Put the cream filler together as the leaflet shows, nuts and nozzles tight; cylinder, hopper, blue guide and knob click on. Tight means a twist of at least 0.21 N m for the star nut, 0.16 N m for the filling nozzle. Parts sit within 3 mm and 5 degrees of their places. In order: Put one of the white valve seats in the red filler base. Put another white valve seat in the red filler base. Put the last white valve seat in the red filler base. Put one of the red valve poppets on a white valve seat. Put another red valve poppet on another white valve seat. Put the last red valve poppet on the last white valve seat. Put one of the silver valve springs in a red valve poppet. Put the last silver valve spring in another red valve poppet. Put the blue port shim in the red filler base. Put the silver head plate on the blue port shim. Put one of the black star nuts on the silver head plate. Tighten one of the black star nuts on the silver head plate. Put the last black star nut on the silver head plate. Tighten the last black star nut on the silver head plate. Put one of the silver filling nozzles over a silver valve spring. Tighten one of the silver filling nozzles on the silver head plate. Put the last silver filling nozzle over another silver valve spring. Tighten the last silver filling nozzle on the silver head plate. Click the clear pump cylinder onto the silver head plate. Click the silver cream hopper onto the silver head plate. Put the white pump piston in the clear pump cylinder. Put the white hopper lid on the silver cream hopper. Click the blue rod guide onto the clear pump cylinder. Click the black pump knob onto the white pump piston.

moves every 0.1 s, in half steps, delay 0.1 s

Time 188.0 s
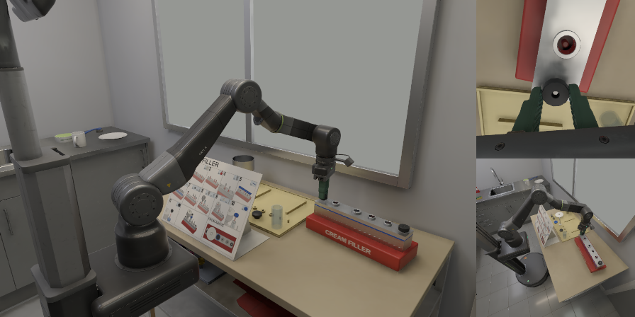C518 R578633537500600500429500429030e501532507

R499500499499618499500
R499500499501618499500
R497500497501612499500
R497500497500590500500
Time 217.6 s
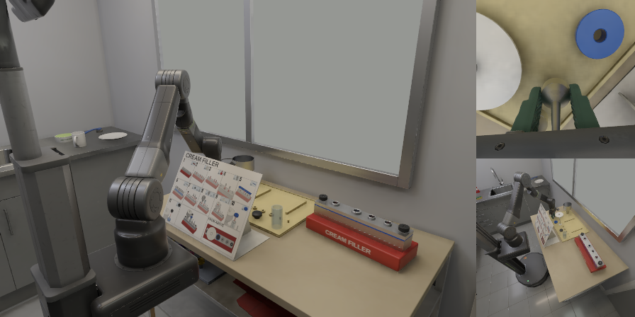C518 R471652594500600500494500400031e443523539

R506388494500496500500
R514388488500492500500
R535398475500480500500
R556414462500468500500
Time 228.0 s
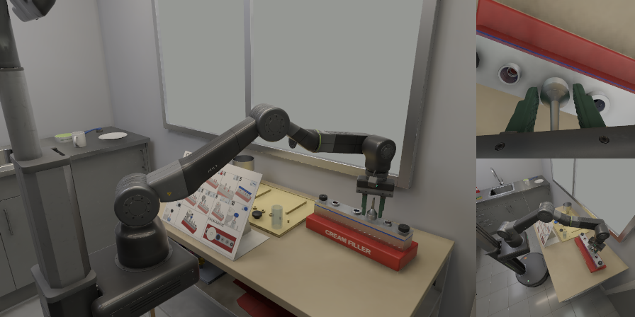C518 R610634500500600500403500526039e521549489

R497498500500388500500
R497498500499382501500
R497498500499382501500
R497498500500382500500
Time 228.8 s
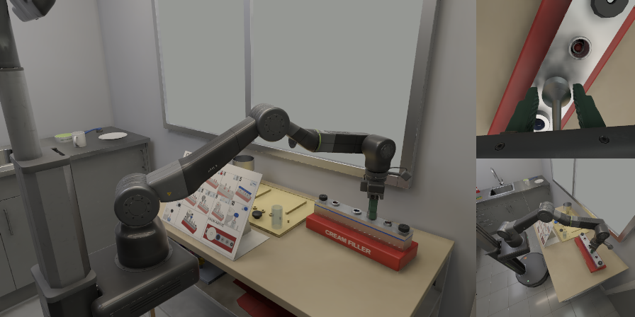C518 R610634500500600500490500400039e521549489

R497498500499382499500
R497498500499382499500
R496498499499382501500
R496498499499382501500
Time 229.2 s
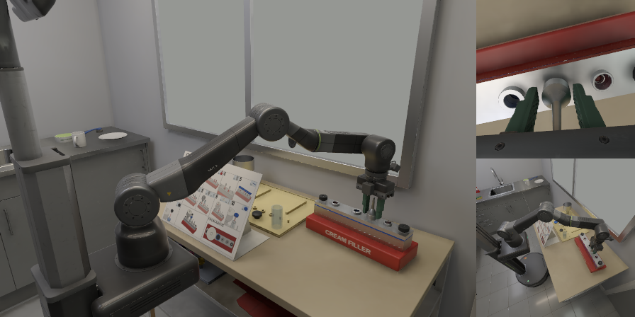C518 R610634500500600500570500428039e521549489

R497498500500382500500
R497496500500380500500
R497496500500380500500
R497498500500382500500
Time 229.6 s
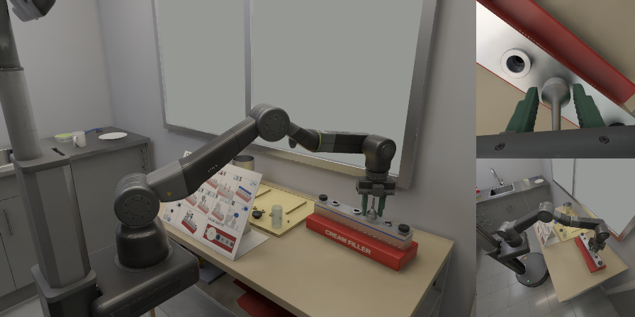C518 R610634500500600500600500509039e521549489

R497498500500382500500
R497498500499382499500
R497496500499398499500
R497496500500422500500
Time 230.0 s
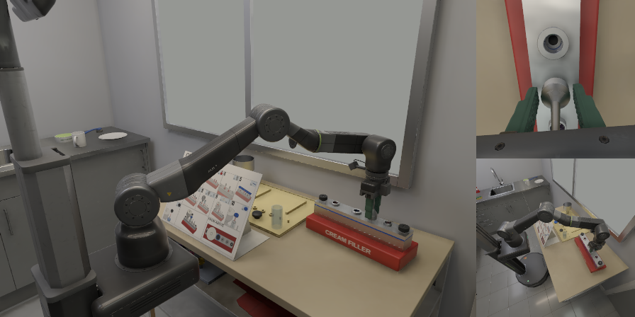C518 R610634500500600500561500579039e521549489

R497498500500450500460
R497498500500478500500
hold
R497498500
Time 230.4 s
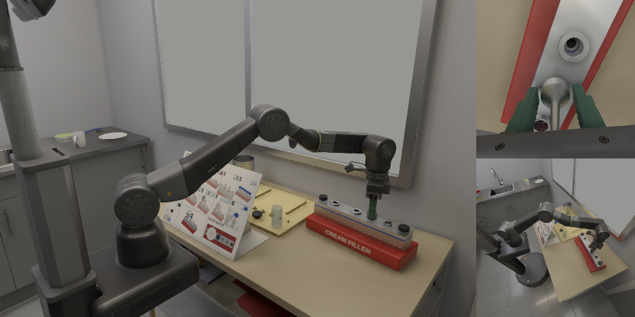C518 R610633500500600500541500591032e521549489

hold
hold
R497498500501514499500
R497498500501540499500
R497498500501570499500
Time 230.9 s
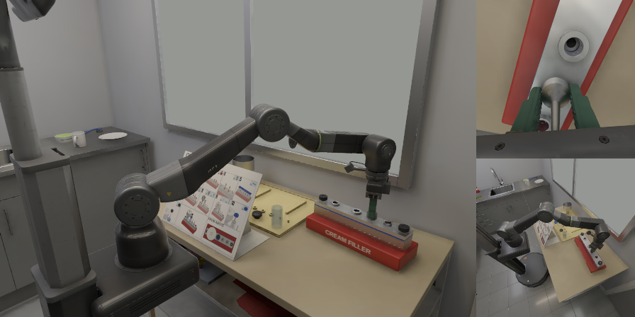C518 R610633500500600500548500587032e521549489

R497498500501598499500
R497500500501614499500
R497498500501618499500
R497498500501618499500
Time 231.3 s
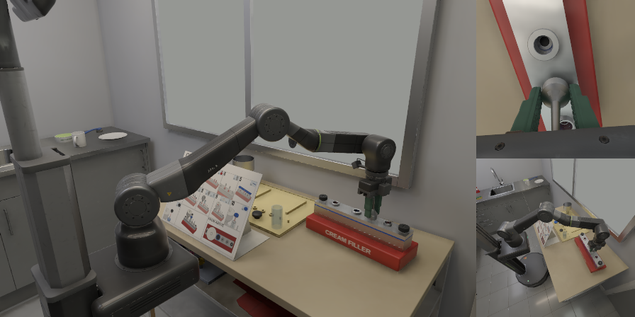C518 R610634500500600500595500533032e521549489

R497498500501618499500
R497500500501618499500
R497500500501618499500
R496500502500620500500
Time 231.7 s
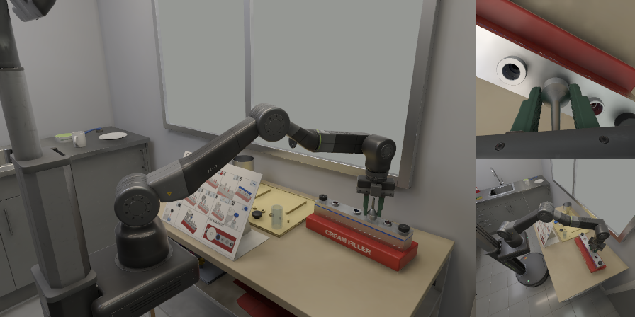C518 R610634500500600500586500449032e521549489

R496500502500620500500
R496500502500618500500
R496500502500618500500
R496500502500618500500
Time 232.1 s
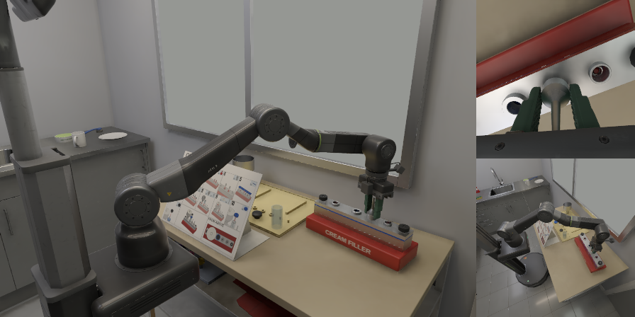C518 R610634500500600500515500401032e521549489

R496500502500618500500
R496500502501620499500
R496500502501620499500
R496500502500618500500
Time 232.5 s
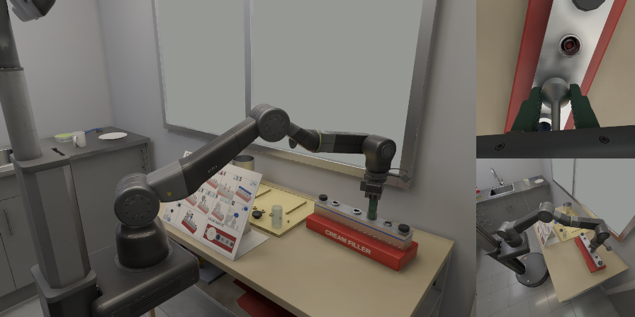C518 R610634499501600500433500426032e521549489

R496500502500618500500
R496500502501618499500
R496500502501618499500
R496500502501604499500
